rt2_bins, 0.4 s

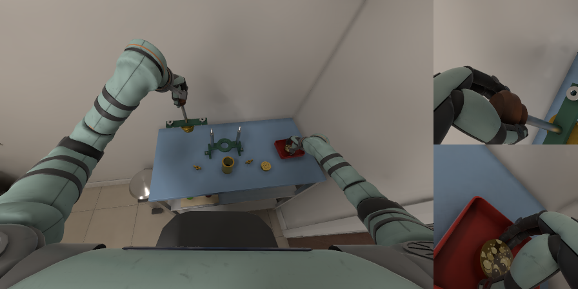R 520 -396 21, 0 0 -100, 100 -5 0, 51, tips 13 6 105, 20 70 105, 6 69 105. L 487 124 366, 10 6 -99, -97 23 -9, 28, tips 13 -18 105, 20 -59 105, 5 -58 105. Base. Camera 87 0 684, 57 0 -82, 1 -100 0

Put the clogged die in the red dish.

0 128 128 137 128 128 128 65 128 128 128 128 131 128 128 131 128 128 128 128 128 128 128 214 128 128 128 128 128 128 128 128 128 128 128 128
